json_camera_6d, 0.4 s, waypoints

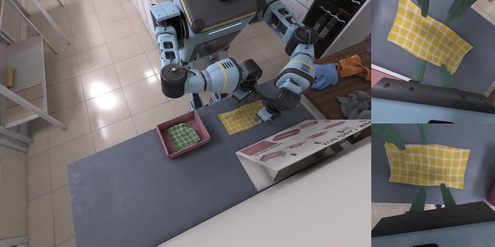R 279 -102 854, 10 51 85, -78 58 -25, 37. L 358 -35 820, -3 26 97, 78 -60 18, 36. Base. Camera 819, -6 -45 -89
{"right": {"position": [0.279, -0.102, 0.854], "rotation": [0.621, 0.637, -0.456, -0.777, 0.577, -0.252], "gripper": 0.037}, "left": {"position": [0.358, -0.035, 0.820], "rotation": [-0.625, -0.760, 0.180, 0.780, -0.598, 0.185], "gripper": 0.036}, "base": [0.000, 0.000, 0.000]}

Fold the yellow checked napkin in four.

{"right": {"position": [0.289, -0.121, 0.869], "rotation": [0.397, 0.696, -0.598, -0.907, 0.396, -0.141], "gripper": 0.038}, "left": {"position": [0.340, -0.023, 0.821], "rotation": [-0.414, -0.870, 0.269, 0.910, -0.395, 0.126], "gripper": 0.039}, "base": [0.000, 0.000, 0.000]}
